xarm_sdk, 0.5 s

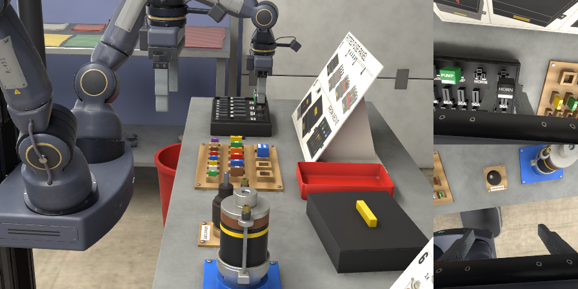R 325 -329 291, 0 0 -100, 0 -100 0, 110. L 491 295 108, -1 -1 -100, 5 -100 0, 27. Base. Camera 477 -1353 596, -6 93 -36, 100 7 2
right.set_servo_cartesian([325.3, -328.7, 291.3, -180.0, 0.1, 0.0])
right.set_gripper_position(850)
left.set_servo_cartesian([491.2, 294.7, 107.6, 179.7, 0.3, 3.0])
left.set_gripper_position(208)
base.move(0.0, 0.0, 0.0)

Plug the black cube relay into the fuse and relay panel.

right.set_servo_cartesian([325.3, -328.5, 291.4, -180.0, 0.1, 0.0])
left.set_servo_cartesian([489.9, 351.3, 93.8, 179.9, 0.3, 3.0])
left.set_gripper_position(0)
base.move(0.0, 0.2, 0.0)
